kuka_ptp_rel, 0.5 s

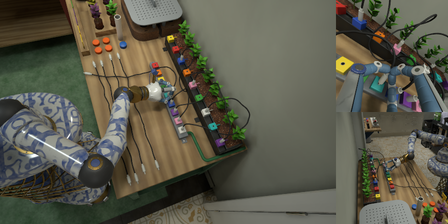R joints 56 85 71 124 9 -61 6, 655 27 91, 93 6 -37, 9 -99 6, 1, tips 0 -13 133, 1 2 133, -9 5 132. Torso joints 506. Base. Camera 379 -404 929, 23 36 -90, 93 -35 9

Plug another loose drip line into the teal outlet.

PTP_REL {A1 1.58, A2 0.32, A3 -0.02, A4 2.97, A5 -0.66, A6 -1.60, A7 -0.13}
GRIP(2.3)
SET_thumb({thumb_x 0.0, thumb_y 4.1, thumb_z -3.9})
SET_index({index_x -4.1, index_y -2.5, index_z -6.5})
SET_middle({middle_x 4.9, middle_y -2.4, middle_z -5.9})
SET_torso({t1 -1.2})
